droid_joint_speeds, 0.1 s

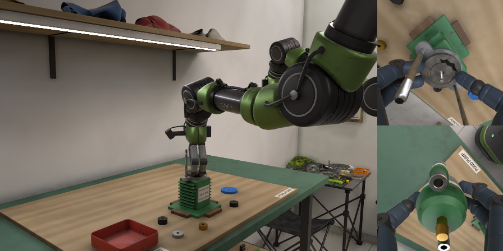R joints 13 18 102 -18 -84 -155, 592 -372 249, 0 0 -100, -75 66 0, 49, tips 0 -33 145, 12 33 146, -12 33 146. L joints -18 22 72 19 -56 151, 639 5 118, 3 -3 -100, 75 -67 4, 40, tips 0 29 130, 12 -28 131, -12 -28 131. Torso joints 760. Base. Camera 60 715 366, 64 -76 -12, -76 -65 0

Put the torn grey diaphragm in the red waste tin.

[0.00, 0.00, 0.01, 0.00, 0.00, 0.00, 0.73, 0.000, 0.000, 0.000, 0.000, 0.000, 0.000, 0.000, 0.000, 0.000, 0.00, -0.01, 0.26, -0.06, -0.24, 0.10, 0.81, 0.000, -0.010, -0.005, 0.000, 0.009, -0.003, 0.000, 0.009, -0.003, 0.000, 0.000, 0.000, 0.00]
